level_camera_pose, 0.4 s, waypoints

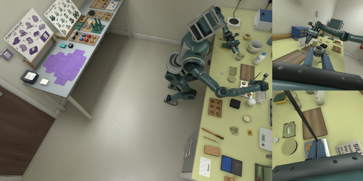R 937 1301 738, 23 72 65, 94 -1 -33, 5. L 827 1209 1004, 11 6 -99, -99 0 -11, 24. Base. Camera 2184, -7 88 47, 100 8 0
R734825435523572565594499467005 L707802501511506401401500489024 B500500500

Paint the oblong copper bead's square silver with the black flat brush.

R737825433523572565594500467000 L707802501511506401401500489000
